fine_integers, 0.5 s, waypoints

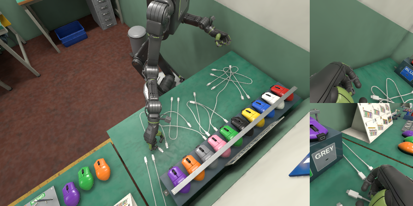R 259 -722 26, 48 -12 -87, -25 -97 -1, 10, tips 17 29 106, 18 64 107, 6 43 74, -10 40 66, -22 39 60. L 402 72 96, 50 -72 -47, -82 -57 0, 10, tips 17 -29 106, 17 -65 108, 6 -43 74, -10 -40 66, -21 -39 59. Base. Camera 361 -889 855, -25 42 -87, 90 42 -5
25924,-72222,2570,29602,-3855,7787,960,1748,2926,10637,1785,6430,10748,642,4342,7414,-997,4005,6632,-2152,3894,5981,40165,7173,9573,20831,-10898,12449,975,1747,-2942,10639,1744,-6495,10800,633,-4339,7400,-977,-4019,6620,-2144,-3904,5938,0,0,0

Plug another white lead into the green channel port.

26864,-73656,-107,29357,-4423,7772,1253,1748,2726,10637,1785,6630,10748,640,4343,7425,-999,4010,6637,-2129,3893,5990,40192,7174,9562,20824,-10890,12453,988,1736,-2856,10648,1747,-6520,10782,630,-4364,7395,-982,-4016,6595,-2080,-3927,5880,12,-7,6
